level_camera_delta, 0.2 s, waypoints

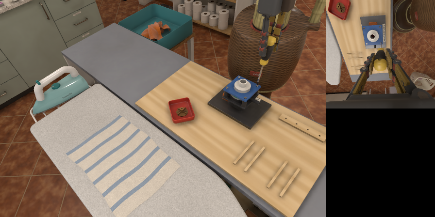R 276 457 626, 5 100 -4, 73 -1 69, 31. Camera 747, -9 75 66, 99 12 0

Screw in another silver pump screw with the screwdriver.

R502501500500437500491
